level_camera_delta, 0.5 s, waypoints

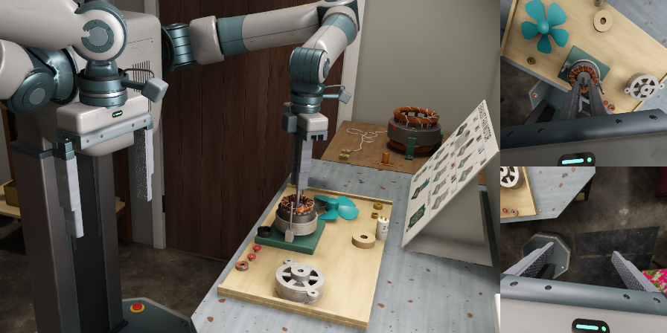R -192 372 701, 0 100 0, -54 0 -84, 128. L 127 485 1072, 0 100 0, 35 0 -94, 18. Base. Camera 635, 1 39 92, 100 -4 0

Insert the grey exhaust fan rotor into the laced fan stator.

R500500500 L500471500500500500500 B500500500
